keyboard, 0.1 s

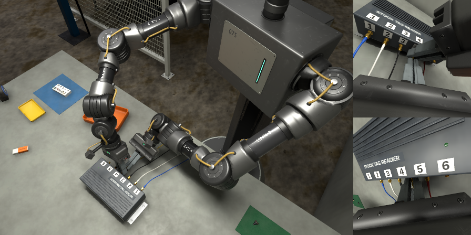R -207 889 389, 19 90 -40, -72 40 57, 8. L -186 888 409, -64 48 -60, -76 -26 60, 2. Base. Camera 1786, 0 81 59, 100 0 0

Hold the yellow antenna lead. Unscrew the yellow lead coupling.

R> d1 f1 i7 j8 x7 L> x1
